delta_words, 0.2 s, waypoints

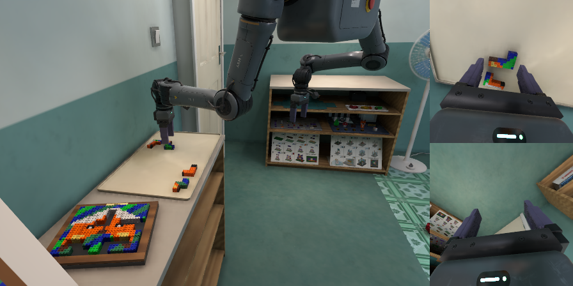R 419 451 1326, 0 100 0, -72 0 -69, 94. L -209 432 1048, 0 100 0, -10 0 -99, 73. Base. Camera 481, -1 40 91, 100 2 0

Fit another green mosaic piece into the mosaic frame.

R right 0 L down 6 tipaway 0 B500500500
